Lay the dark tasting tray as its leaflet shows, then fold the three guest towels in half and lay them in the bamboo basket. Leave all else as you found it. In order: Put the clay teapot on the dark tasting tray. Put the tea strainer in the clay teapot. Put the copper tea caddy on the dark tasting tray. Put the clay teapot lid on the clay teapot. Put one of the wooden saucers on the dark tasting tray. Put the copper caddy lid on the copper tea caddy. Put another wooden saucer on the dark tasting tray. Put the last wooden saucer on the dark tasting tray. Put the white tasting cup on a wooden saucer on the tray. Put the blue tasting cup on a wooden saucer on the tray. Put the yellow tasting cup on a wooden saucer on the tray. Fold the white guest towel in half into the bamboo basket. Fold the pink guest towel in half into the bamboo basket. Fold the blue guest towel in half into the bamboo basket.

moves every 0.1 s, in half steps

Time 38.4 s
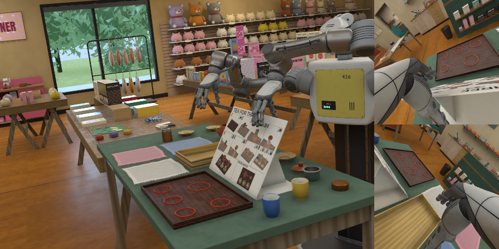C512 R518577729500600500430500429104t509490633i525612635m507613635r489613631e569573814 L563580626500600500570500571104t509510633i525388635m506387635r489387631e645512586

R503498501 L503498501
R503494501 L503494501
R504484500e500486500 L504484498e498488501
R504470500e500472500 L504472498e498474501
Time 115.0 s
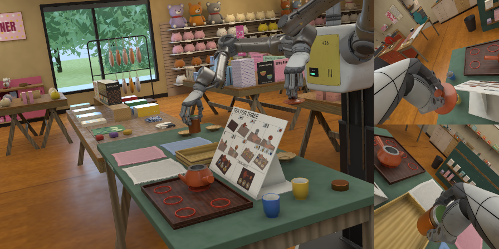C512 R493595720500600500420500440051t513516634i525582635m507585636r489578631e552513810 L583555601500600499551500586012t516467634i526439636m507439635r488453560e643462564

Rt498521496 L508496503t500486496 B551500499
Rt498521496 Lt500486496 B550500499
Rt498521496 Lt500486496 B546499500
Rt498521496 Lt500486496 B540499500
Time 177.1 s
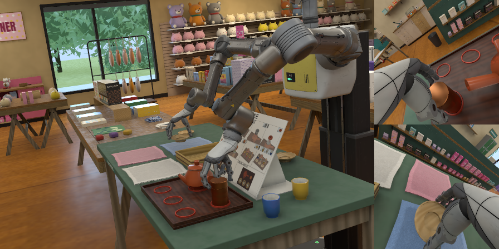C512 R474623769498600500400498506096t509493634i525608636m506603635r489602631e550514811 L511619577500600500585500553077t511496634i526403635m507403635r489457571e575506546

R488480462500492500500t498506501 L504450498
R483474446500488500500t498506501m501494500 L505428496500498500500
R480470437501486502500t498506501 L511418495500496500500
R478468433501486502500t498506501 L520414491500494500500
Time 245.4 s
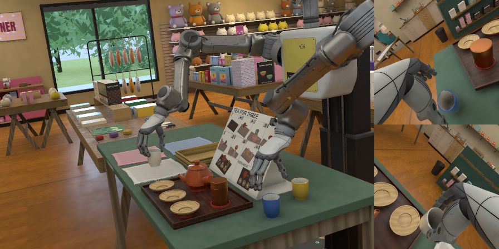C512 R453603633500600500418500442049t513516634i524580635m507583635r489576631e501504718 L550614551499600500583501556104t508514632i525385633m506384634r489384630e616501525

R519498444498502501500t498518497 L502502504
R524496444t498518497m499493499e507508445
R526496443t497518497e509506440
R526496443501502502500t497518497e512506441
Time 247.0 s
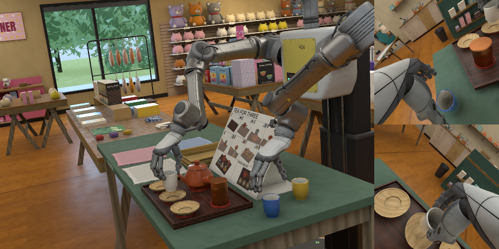C512 R468613592499600500417499445049t513516634i525580636m506583636r489576631e510517682 L549614552499600500583501556104t508514632i525385633m506384634r489384630e616501525

R502500504t497517497
Rt496517497
Rt496517497i499491498
Rt496517497
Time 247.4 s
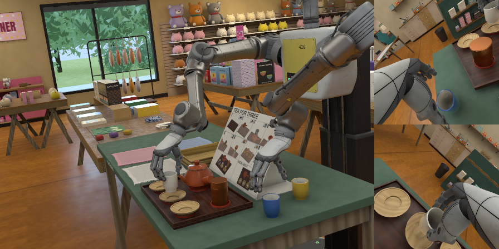C512 R468614592499600500417499444049t513516634i525580635m506583636r489576631e510517682 L550614552499600500583501556104t508514632i525385633m506384634r489384630e616501525

Rt496517497
R502498506t496518497i499492499 L500498504
R501498506t496518497 L499498507
Rt496518497m501494498
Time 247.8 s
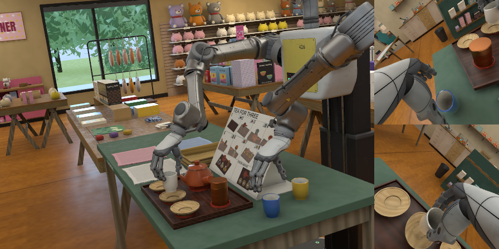C512 R468614593499600500417499444049t513516634i525580636m506583636r489576631e510517682 L549614552499600500583501556104t508514632i525385633m506384634r489384630e616501525

Rt496518497
Rt496518497
Rt496518497 Lt500499500r500501500
R503498503t496518497 L503502501t501494502i500504502m500504502r500505501
R503502503t496518497 L502510499t501491502i500507502m500507502r500508501
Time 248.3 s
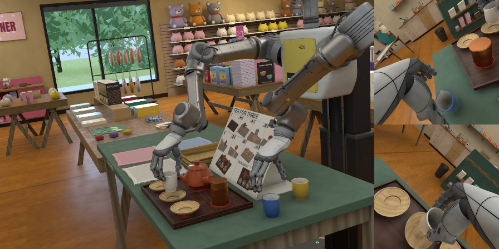C512 R468615593499600500417499444049t513516634i525580636m507583635r489576631e510517682 L549615552499600500583501556104t509512632i525385634m506385634r489385630e616501525

R503508503t496518497 L500520500t502489502i500510502m500510502r500510501
R502510504t496518497 L499526498m500511500
R503512503t496518497 L501528497i500504500m500504500r500506500
R503512503t496518497 L502528499t500497500i500504500m500504500r500505500
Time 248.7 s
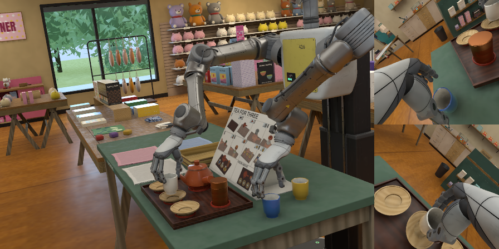C512 R469617593499600500417499444049t513516634i525580636m507583635r489576631e510520682 L549620551499600500583500556088t510501634i525396636m506397635r489395631e614505525

R503510503t496518497 L501528502m500503500
R503510503t496518497 L501528502t500498500i499500500m500502500
R504510505t496518497 L501522502t500494500i499502500m500502499
R504506505t496518497 L502516504t500502500i500499500m501500500
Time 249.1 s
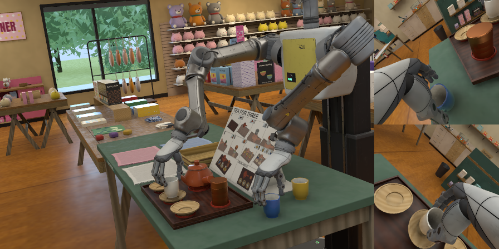C512 R469620593499600500417499444049t513516634i525580636m507583635r489576631e510522682 L549627551499600500583500556083t511498634i524398636m506399635r489399631e612510525

R502502504t496518497 L502508504t500498500i500502500m500502500
Rt496518497 Lt500502499m500500501
Rt496518497
Rt496518497 Lm500499500
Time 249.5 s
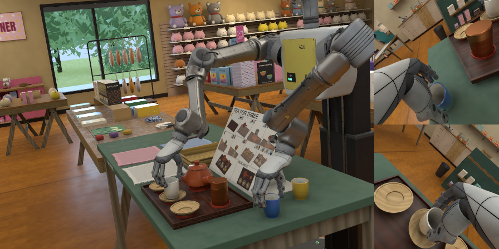C512 R469621593499600500417499444049t513516634i525580636m507583635r489576631e510523682 L549628551499600500583501556082t511498634i525400636m506400636r489399631e611511525

Rt496518497 Lt500501500
Rt496518497
R502498504t496518497
R503500503t496518497
R503502503t496518497
R502502504t496518497
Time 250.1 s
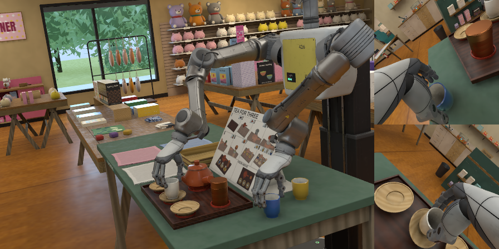C512 R469621593499600500417499444049t513516634i525580636m507583635r489576631e510524682 L549628551499600500583501556083t511499634i525400636m506399635r489399631e611511525

R502502504t496518497
R502502504t496518497
R502502504t496518497
Rt496518497
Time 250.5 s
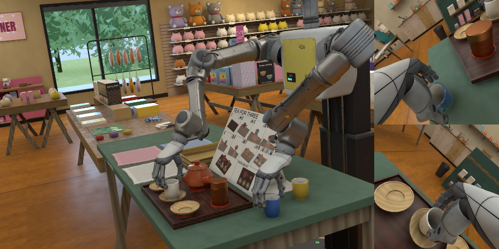C512 R469622593499600500417499444049t513516634i525580636m507583635r489576631e510524682 L549628551499600500583501556083t511499634i525400636m506399635r489399631e611511525

R502500504t496518497r501499500
R502502504t496518497
R502502504t496518497
R503502503t496518497
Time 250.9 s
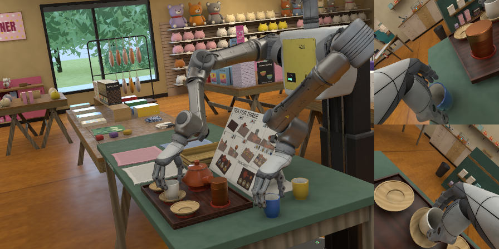C512 R469623593499600500417499444049t513516634i525580636m507583635r490577631e510525682 L549628551499600500583501556083t511499634i525400636m506399635r489399631e611511525

R503502503t496518497
Rt496517497
R503504503t496517497
R503506503t496517497
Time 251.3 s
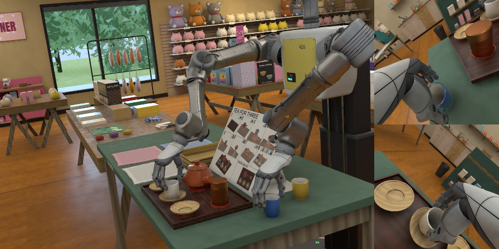C512 R469623593499600499417499445049t513516634i525580636m507583635r490577631e510526682 L549628551499600500583501556083t511499634i525400636m506399635r489399631e611511525

R502498504t496517497
Rt496517497
R501498502t496517497
Rt496517497
R503498503t496517497
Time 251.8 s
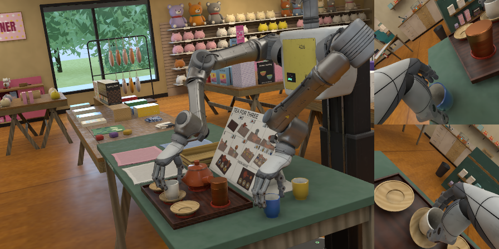C512 R469623593499600500417499444049t513516634i525580636m507583635r490577631e510525682 L549628551499600500583501556083t511499634i525400636m506399635r489399631e611511525

Rt496517497
Rt497514498i499493499m499495499 Lt500498500m500501500r500502500
Rt499505500i500497500m500498500r500499500 Lt501494500i500503500m500505500r500505500
Rt500499500i500501500m501500500r500501500 Lr500506500
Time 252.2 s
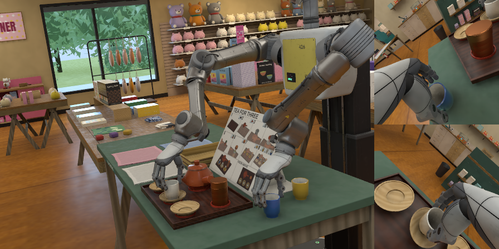C512 R469623593499600500417499444050t513516634i525580636m506583635r490577631e510525682 L549628551499600500583501556080t511497634i525400636m506401635r489401631e611511525

Rm500501500 Lt501495500i500503500m500505500r500506500
Ri500501500m500501500r500501500 Lt501495501i500503500m500505500r500505500
Rt500499500i500501500m500501500r500501500 Lt501495501i500503500m500505500r500505500
Rt500498500i500503500m500503500r500503500 Lt501496500i500504500m500505500r500505500
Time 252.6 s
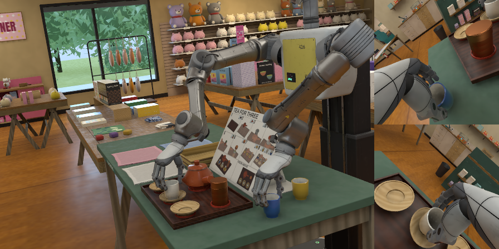C512 R469623593499600500417499444053t513514634i525582636m507585636r490578631e510525682 L549628551499600500583501556066t512489634i524405636m506408636r489409631e611511525

Rt499494500i500508500m500506500r500508500 Li500503500m500505500r500505500
Rt499492500i500512500m500509500r499514500 Lt500498500i500504500m500505500r500505500
Rt498491500i500513500m500510500r499516500 Lt501496500i500504500m500505500r500505500
Rr499512500 Li500504500m500505500r500505500
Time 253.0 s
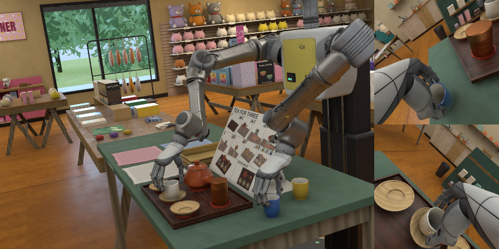C512 R469623593499600500417499444074t511505634i525595636m507595636r489594632e510526682 L549628551499600500583501556058t513486634i524410636m506414636r489415631e611511525

Rt500498500 Lt501496500i500504500m500505500r500505500
Lt500501500i500504500m500502500r500505500
Li500504500m500500499r500505500
Li500505500r500505500
